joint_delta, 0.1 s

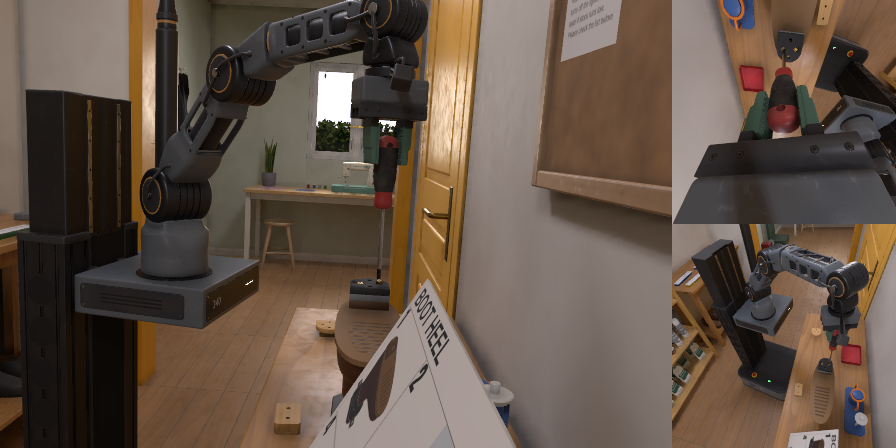R joints 30 36 49 0 94 33, 534 -272 380, 1 -1 -100, -89 -45 0, 31. Torso joints 505. Base. Camera 637 -1035 390, -21 97 -14, 97 22 5

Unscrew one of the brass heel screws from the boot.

R500502494502504760490 B500500500
